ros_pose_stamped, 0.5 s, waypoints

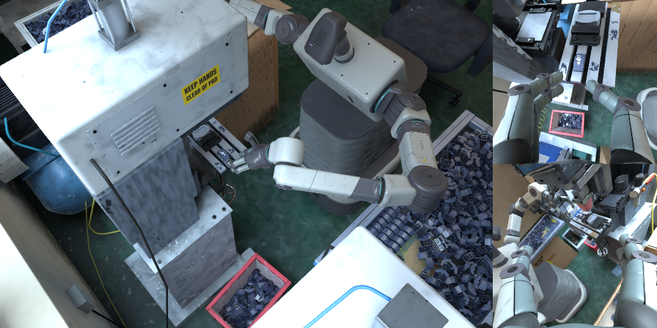R 505 -392 1103, 37 80 -47, 69 -58 -44, 126, tips 0 -75 146, 12 74 147, -12 74 147. L 682 14 910, 25 -67 -70, -97 -16 -19, 34, tips 0 26 146, 12 -25 147, -12 -25 147. Camera 1105 577 2100, -31 -39 -87, -75 67 -3
right_pose: {position: {x: 0.5050, y: -0.3916, z: 1.1032}, orientation: {x: -0.817, y: -0.261, z: -0.348, w: 0.379}}
right_gripper: {position: 0.1261}
right_thumb: {thumb_x: 0.0000, thumb_y: -0.0749, thumb_z: 0.1456}
right_index: {index_x: 0.0115, index_y: 0.0737, index_z: 0.1467}
right_middle: {middle_x: -0.0115, middle_y: 0.0737, middle_z: 0.1467}
left_pose: {position: {x: 0.6815, y: 0.0142, z: 0.9100}, orientation: {x: 0.679, y: -0.624, z: 0.344, w: 0.174}}
left_gripper: {position: 0.0342}
left_thumb: {thumb_x: 0.0000, thumb_y: 0.0262, thumb_z: 0.1456}
left_index: {index_x: 0.0115, index_y: -0.0253, index_z: 0.1466}
left_middle: {middle_x: -0.0115, middle_y: -0.0249, middle_z: 0.1470}

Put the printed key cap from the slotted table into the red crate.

right_pose: {position: {x: 0.5050, y: -0.3912, z: 1.1031}, orientation: {x: -0.817, y: -0.261, z: -0.347, w: 0.379}}
right_index: {index_x: 0.0115, index_y: 0.0736, index_z: 0.1468}
right_middle: {middle_x: -0.0115, middle_y: 0.0736, middle_z: 0.1468}
left_pose: {position: {x: 0.6771, y: -0.0112, z: 0.9143}, orientation: {x: 0.634, y: -0.658, z: 0.361, w: 0.185}}
left_gripper: {position: 0.0339}
left_thumb: {thumb_x: 0.0000, thumb_y: 0.0258, thumb_z: 0.1456}
left_index: {index_x: 0.0115, index_y: -0.0255, index_z: 0.1465}
left_middle: {middle_x: -0.0115, middle_y: -0.0250, middle_z: 0.1469}
